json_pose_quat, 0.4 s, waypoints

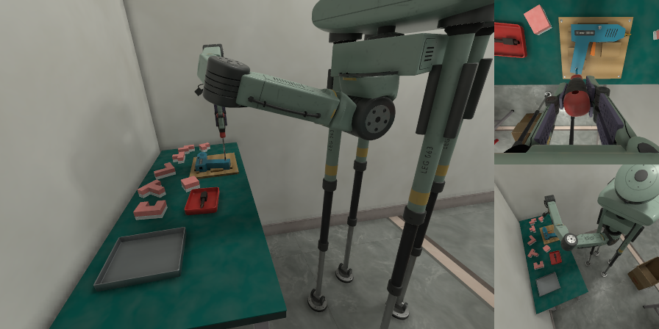R 343 -494 210, 0 -1 -100, -55 -84 0, 31. Base. Camera 828 260 414, -57 -72 -41, -76 65 -7
{"arm": {"position": [0.343, -0.494, 0.210], "rotation": [0.002, 0.958, -0.285, 0.002], "gripper": 0.031}, "base": [0.000, 0.000, 0.000]}

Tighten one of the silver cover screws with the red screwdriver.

{"arm": {"position": [0.345, -0.492, 0.208], "rotation": [-0.001, 0.703, -0.711, -0.002], "gripper": 0.023}}
